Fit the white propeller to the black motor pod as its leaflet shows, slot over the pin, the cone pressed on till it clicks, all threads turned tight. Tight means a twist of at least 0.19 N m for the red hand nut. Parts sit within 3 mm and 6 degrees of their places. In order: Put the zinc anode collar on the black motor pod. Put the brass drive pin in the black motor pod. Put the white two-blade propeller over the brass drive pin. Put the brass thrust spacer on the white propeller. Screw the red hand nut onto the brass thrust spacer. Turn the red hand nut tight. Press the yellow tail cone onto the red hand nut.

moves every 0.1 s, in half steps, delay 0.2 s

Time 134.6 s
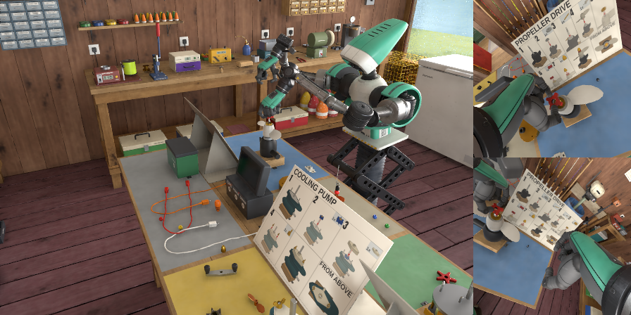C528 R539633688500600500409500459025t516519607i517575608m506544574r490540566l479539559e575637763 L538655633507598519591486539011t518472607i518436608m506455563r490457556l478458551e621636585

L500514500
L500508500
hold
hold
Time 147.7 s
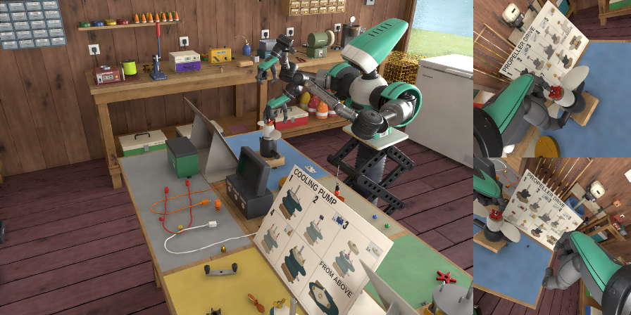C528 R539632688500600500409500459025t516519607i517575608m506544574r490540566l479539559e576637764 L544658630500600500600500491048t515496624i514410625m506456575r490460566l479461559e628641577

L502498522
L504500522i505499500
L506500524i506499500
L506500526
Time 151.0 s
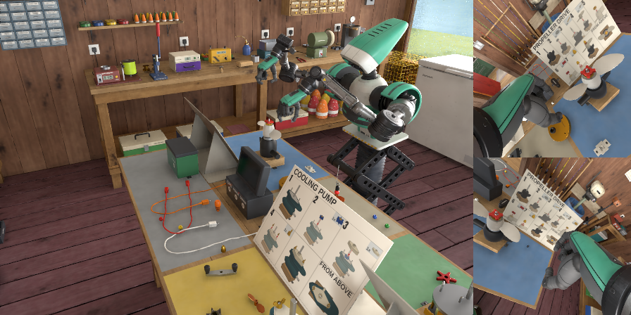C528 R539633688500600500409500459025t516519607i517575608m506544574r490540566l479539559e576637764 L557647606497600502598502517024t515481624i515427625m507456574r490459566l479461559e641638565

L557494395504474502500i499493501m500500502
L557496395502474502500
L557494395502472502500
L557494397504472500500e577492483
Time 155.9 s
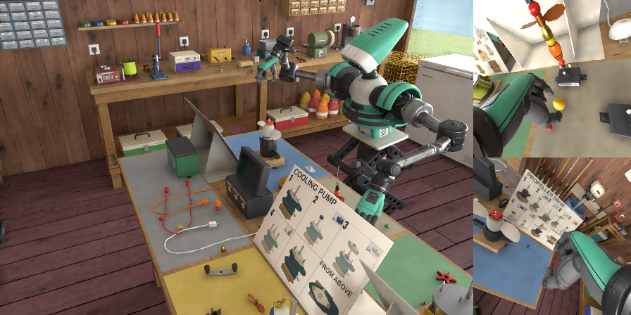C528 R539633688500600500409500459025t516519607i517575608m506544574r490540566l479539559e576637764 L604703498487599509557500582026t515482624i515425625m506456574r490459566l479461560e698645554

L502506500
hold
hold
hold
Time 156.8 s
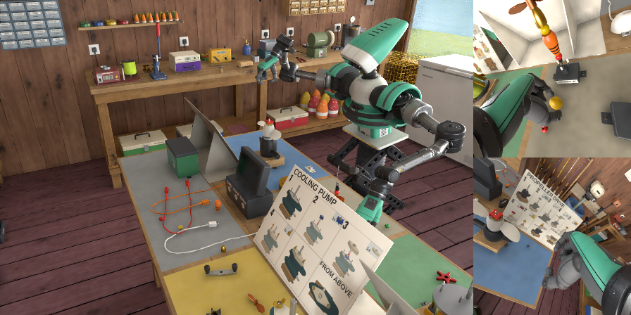C528 R539633688500600500409500459025t516519607i517575608m506544574r490540566l479539559e576637764 L604707498487599509557500582020t515477624i515428626m506457574r490459566l479461560e697646554

Lt500496500i500506500
Lt500498499i500503499
Lt500492498i501508498m500500498r500500498l500500499
Lt501487496i502513496m500500497r500500497l501500497
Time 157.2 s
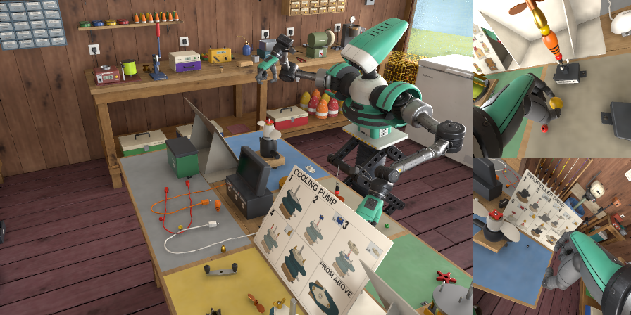C528 R539632688500600500409500459025t516519607i517575608m506544574r490540566l479539559e576637764 L604707498487599509557500582014t515473625i515433626m506456574r490459566l479461560e697646554

Lt501485496i502514496m500500497r500500497
Li502514496m500500497r500500497l501499497
Lm500500497r500500497
Lm500500497r500500497l500500498
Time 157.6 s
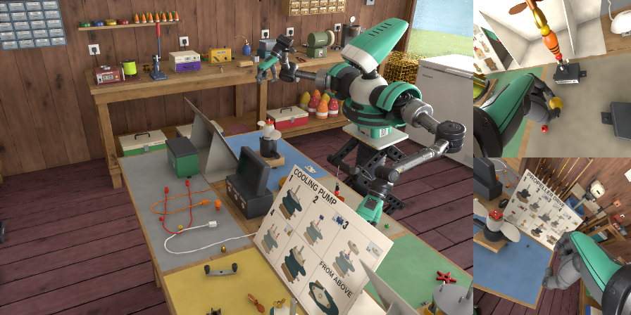C528 R539633688500600500409500459025t516519607i517575608m506544574r490540566l479539559e576637764 L604707498487599509557500582012t515472624i515435625m506456572r490460564l479461558e697646554

Lm500500497r500500497l500500498
hold
L500496500m500500497r500499497l500499498
L500476500
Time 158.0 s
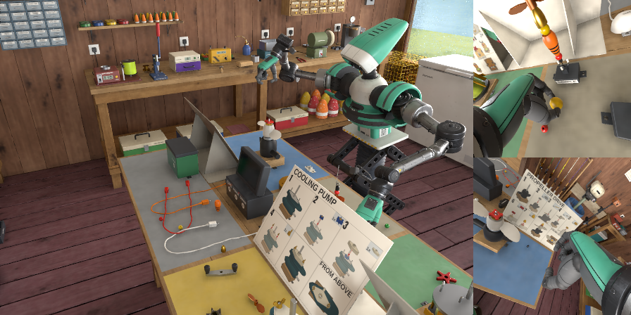C528 R539633688500600500409500459025t516519607i517575608m506544574r490540566l479539559e576637764 L604707498487599509557500582012t515472624i515435625m507456568r490460560l479460555e697646554

L500450500m500500497l500499498
L498420500m500499498r499499499
L498400502
L498388504
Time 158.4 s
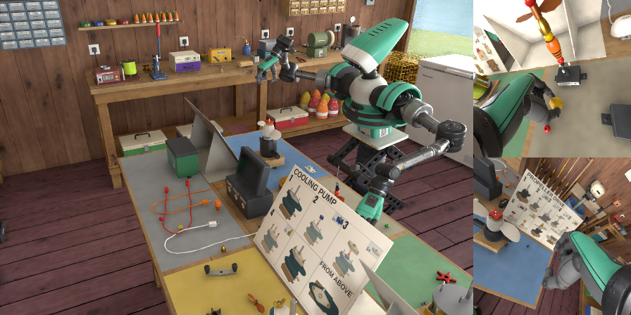C528 R539633688500600500409500459025t516519607i517575608m506544574r490540566l479539559e576637764 L604703498487599509557500582012t515472624i515435625m507456564r490459557l479459552e698645554

L499386508r500499499l500499499
L495388516
L494390525
L491394535500502498500
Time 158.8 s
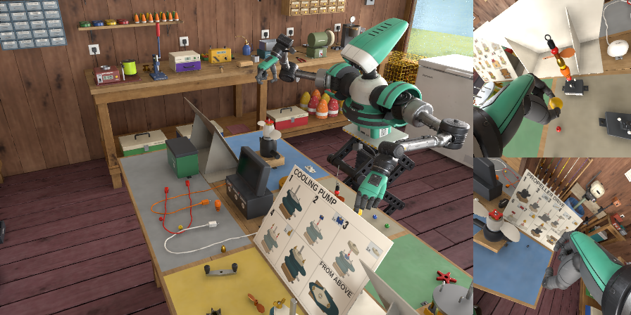C528 R539632688500600500409500459025t516519607i517575608m506544574r490540566l479539559e576637764 L604681498487599508557500583012t515472624i515435625m507455563r490458556l478459551e699642554

L490398547
L485408562500506500500
L483420576500510500500
L480440590500514498500
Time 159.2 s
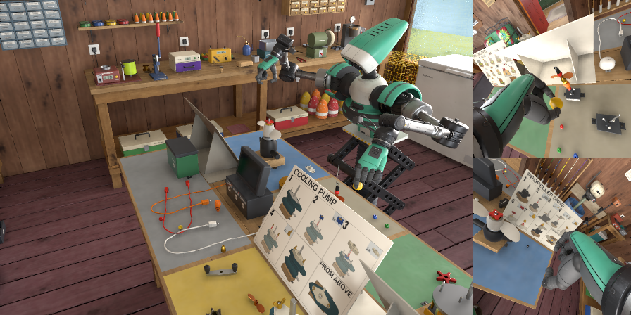C528 R539633688500600500409500459025t516519607i517575608m506544574r490540566l479539559e576637764 L602660505487599508557500582012t515472624i515435625m507455563r490457556l478458551e696641554

L479456600500514498500
L477476606502514500500
L477490608502512500500e494494499
L473500609502512500500
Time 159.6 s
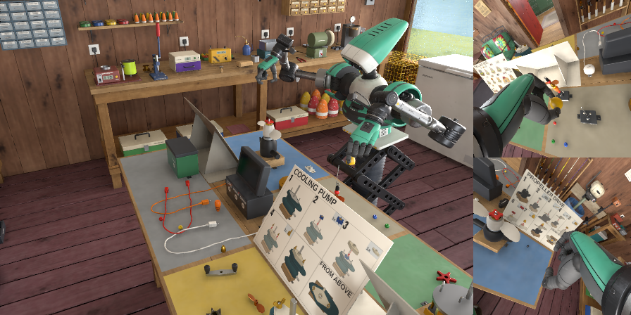C528 R539633688500600500409500459025t516519607i517575608m506544574r490540566l479539559e576637764 L598647523488599509563501577012t515472624i515435625m507455563r490457556l478458551e693640553

L467500609502514500500
L461504608502514500500
L459504606500514500500
L455502602500514500500
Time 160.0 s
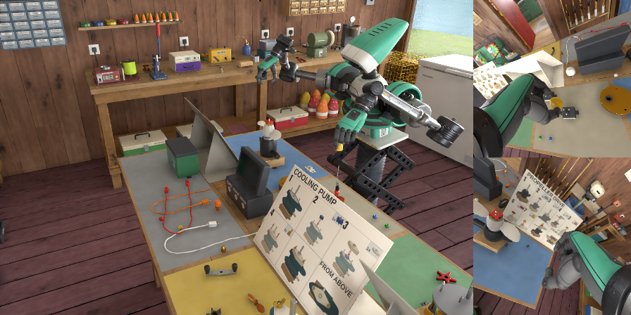C528 R539632688500600500409500459025t516519607i517575608m506544574r490540566l479539559e576637764 L593646545489599510570500572012t515472624i515435625m507455563r490457556l478458551e690640553

L451500603502514500500
L448502599502512500500e420502507
L444502599500512500500e419498511
L442502597500514500500e417500515
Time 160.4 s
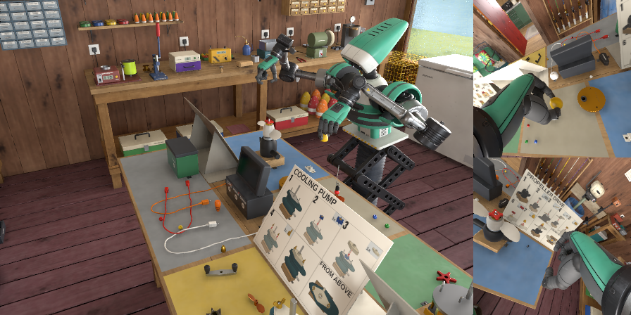C528 R539633688500600500409500459025t516519607i517575608m506544574r490540566l479539559e576637764 L585646563490599511576500565012t515472624i515435625m507455563r490457556l478458551e677642553

L440502596500514500500e414500522
L438502594500514500500e412498528
L436500592500512500500e411494536
L436504592500512500500e417496539
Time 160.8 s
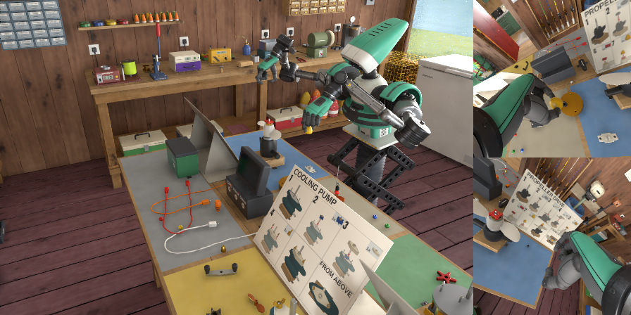C528 R539633688500600500409500459025t516519607i517575608m506544574r490540566l479539559e576637764 L574647583491599512581500558012t515472624i515435625m507455563r490457556l478458551e660642556

L434502590500514502500e422492545
L431502588500514502500
L431502586500512502500
L437502580500510502500
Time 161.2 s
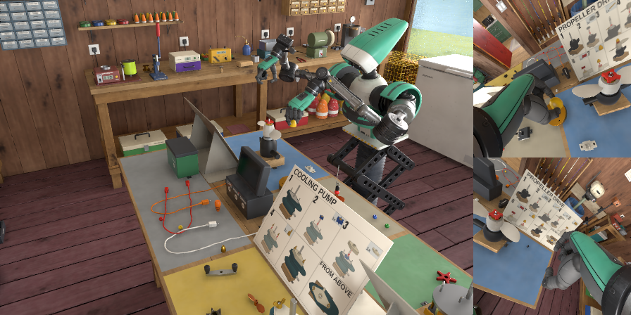C528 R539632688500600500409500459025t516519607i517575608m506544574r490540566l479539559e576637764 L559647604493599513587500550012t515472624i515435625m507455563r490457556l478458551e643640564

L444502569500510502500
L460500548500508502500
L475500530
L487498515502502502500
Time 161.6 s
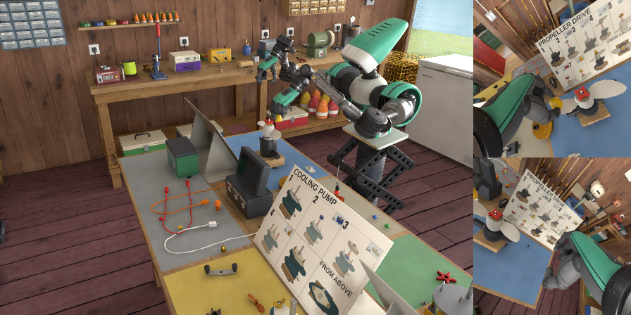C528 R539633688500600500409500459025t516519607i517575608m506544574r490540566l479539559e576637764 L545648620494599513590500543012t515472624i515435625m507455563r490457556l478458551e629639575

L493500511
L496500504
L498500502
hold
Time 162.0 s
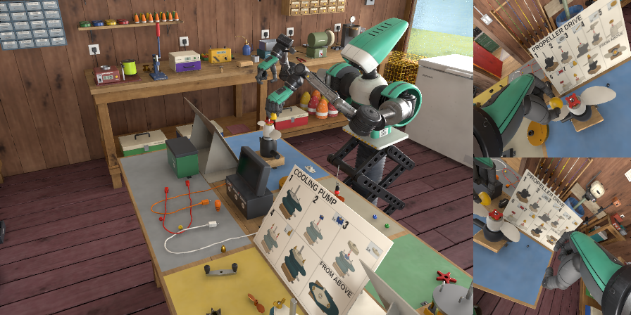C528 R539632688500600500409500459025t516519607i517575608m506544574r490540566l479539559e576637764 L542648625494599514591500540012t515472624i515435625m507455563r490457556l478458551e626638579

hold
hold
Lt502486496
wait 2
L492500519
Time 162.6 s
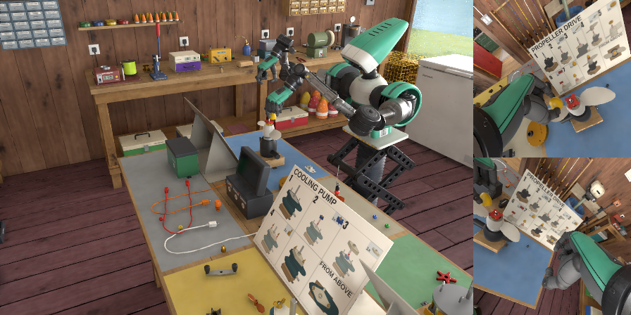C528 R539633688500600500409500459025t516519607i517575608m506544574r490540566l479539559e576637764 L541648625494599514591500540012t515472624i515435625m507455563r490457556l478458551e626638579

L485502537
L484506544e480490526
L487510531498500500500
L493508517
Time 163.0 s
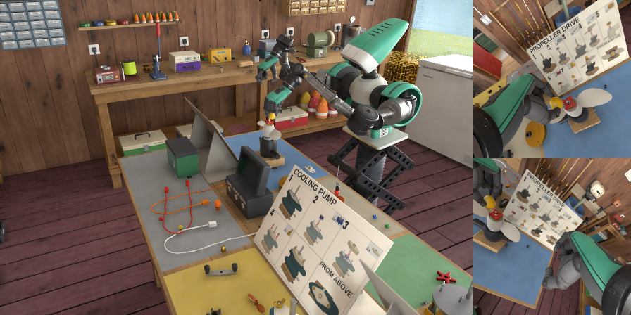C528 R539632688500600500409500459025t516519607i517575608m506544574r490540566l479539559e576637764 L540648628494599514591500540012t515472624i515435625m507455563r490457556l478458551e624638582

hold
hold
hold
hold
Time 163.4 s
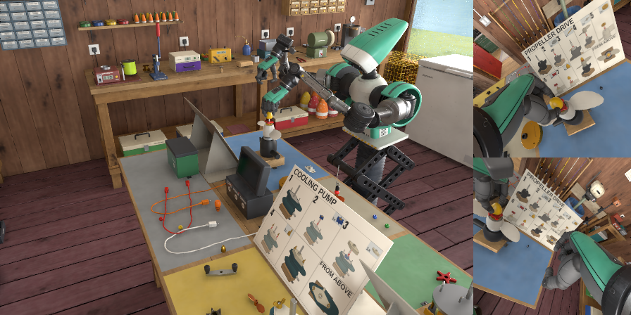C528 R539633688500600500409500459025t516519607i517575608m506544574r490540566l479539559e576637764 L538650633494599513592500540012t515472624i515435625m507455563r490457556l478458551e622637584

L500500500
L500504500
L500508500
L502510500
L502510500
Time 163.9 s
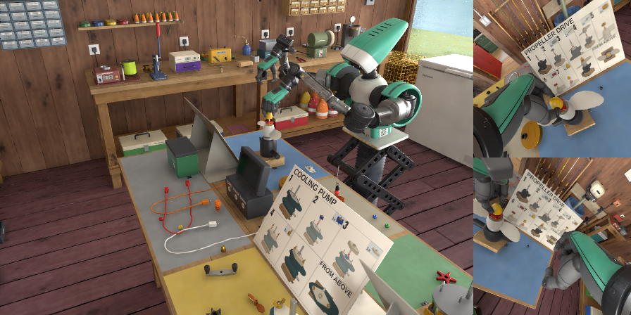C528 R539633688500600500409500459025t516519607i517575608m506544574r490540566l479539559e576637764 L538651633494599514592500540012t515472624i515435625m507455563r490457556l478458551e622637584

L502510500
L500510500
L500510500
L500510500
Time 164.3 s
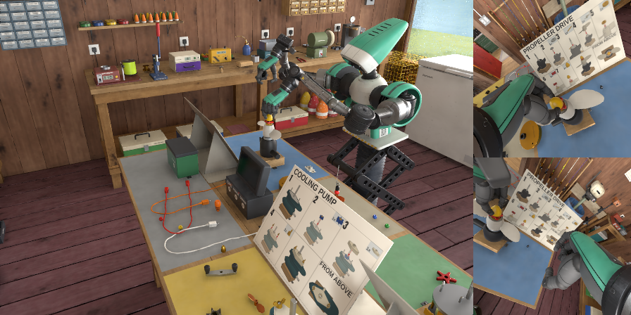C528 R539633688500600500409500459025t516519607i517575608m506544574r490540566l479539559e576637764 L538653633494599513591500540012t515472624i515435625m507455563r490457556l478458551e622638584

L500500500
L500498500
hold
hold
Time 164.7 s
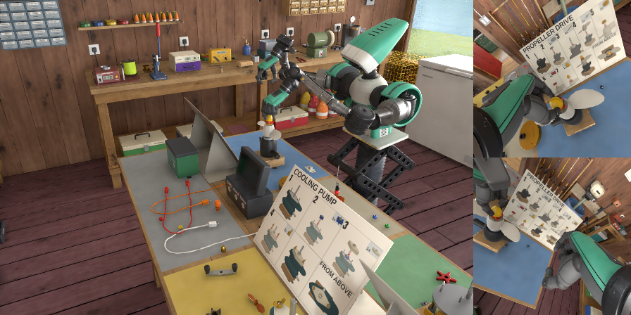C528 R539632688500600500409500459025t516519607i517575608m506544574r490540566l479539559e576637764 L538653633494599513591500540012t516472624i515435625m507455563r490457556l478458551e622639583

hold
hold
Lt501484496i503516495
L502502498t502475491i504525490r500500501l501501501
L502506498t503468487i506532486
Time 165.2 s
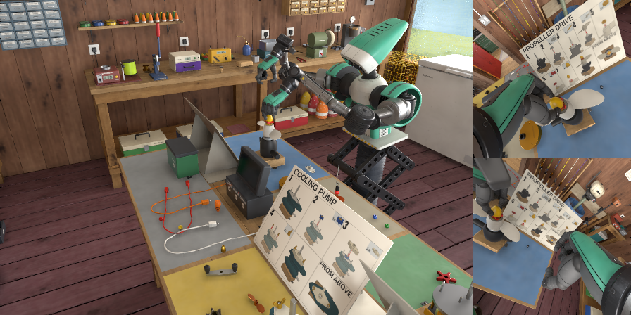C528 R539632688500600500409500459025t516519607i517575608m506544574r490540566l479539559e576637764 L538653633494599513591500540012t516472624i515435625m507455563r490457556l478458551e622639584

L500508500r500499500
L500510500t503468487i506532486
L500514500l500499499
L500516500
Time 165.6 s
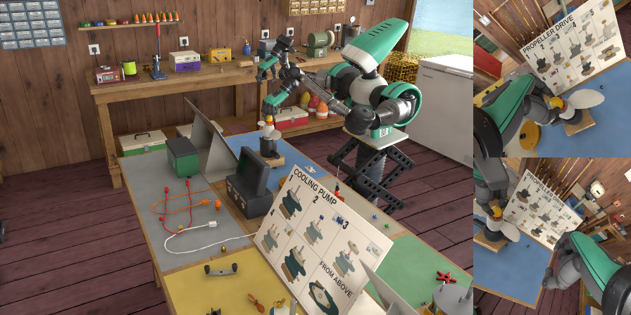C528 R539632688500600500409500459025t516519607i517575608m506544574r490540566l479539559e576637764 L538653633493599513591501540011t516471624i515435625m507455563r490457556l479459551e622639583

L500520500
L500522500
L498524500
L500526498
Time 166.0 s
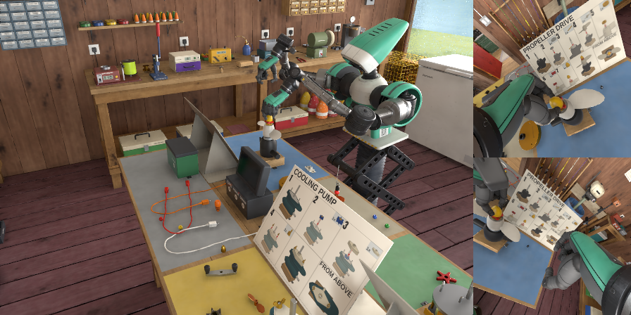C528 R539632688500600500409500459025t516519607i517575608m506544574r490540566l479539559e576637764 L538654633493599514591501540011t516471624i516435625m507455563r490457556l478458551e622640583

hold
L496502498500500500500
L498502500500500498500
hold
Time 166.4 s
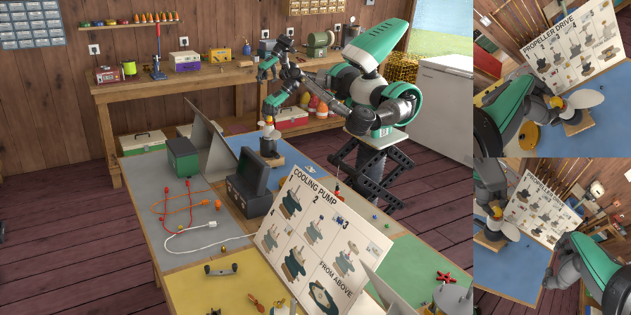C528 R539632688500600500409500459025t516519607i517575608m506544574r490540566l479539559e576637764 L538654633492599514591502540011t516471624i516435625m507455563r490457556l478458551e623640583

hold
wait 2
L500500500500500498500
L500498500
L500496500
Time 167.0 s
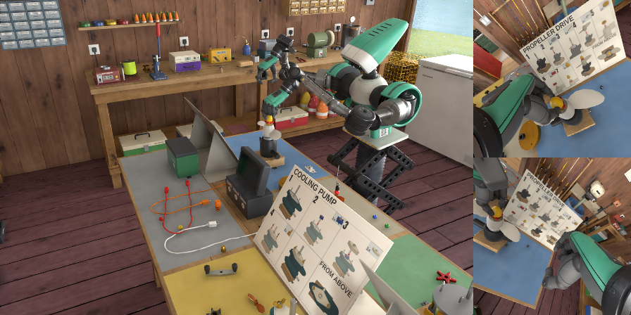C528 R539632688500600500409500459025t516519607i517575608m506544574r490540566l479539559e576637764 L538654633493599514591501540011t516471624i516435625m507455563r490457556l478458551e622640583

L500494500
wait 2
Lt501483495i502517495
Lt500499500i500499500
Lt500501500
Lt500501500i500499500
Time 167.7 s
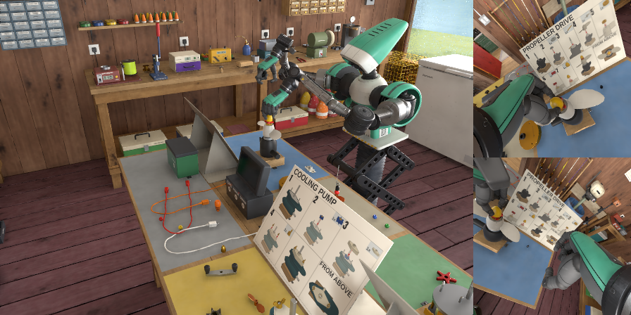C528 R539632688500600500409500459025t516519607i517575608m506544574r490540566l479539559e576637764 L538653633494599514591500540011t516471624i516436625m507455563r490457556l478458551e622639584

Lt500501500i500498500
Lt500502500i500497500
Lt500508500i500492500m500501504r500502503l500502503
R500500500 Lt500510500i500491500m500501507r500501503
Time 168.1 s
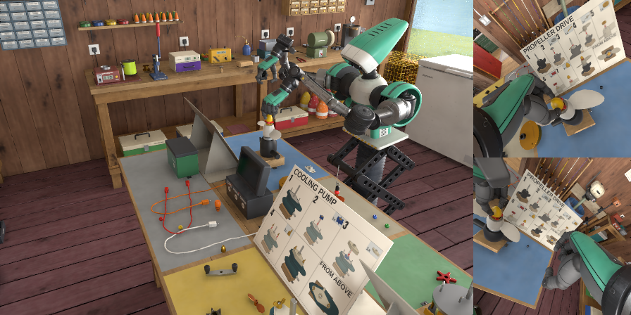C528 R539632688500600500409500459025t516519607i517575608m506544574r490540566l479539559e576637764 L538653633494599514591500540015t516474624i515433626m507455563r490457556l478458551e622639584

Lm500501507r500502506l501502506
Lm500500506r500501504l500500504
Li500499500r500500504l500500502
Lm499500503r500500502l500500502
